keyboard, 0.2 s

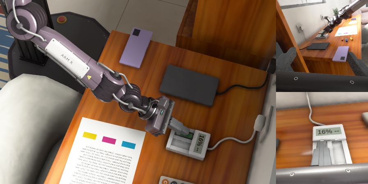R 142 1288 572, 79 55 -26, -31 0 -95, 0. L 43 1142 1186, 12 7 -99, -94 33 -10, 110. Camera 1333, 0 88 48, 100 0 0

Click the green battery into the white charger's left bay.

-
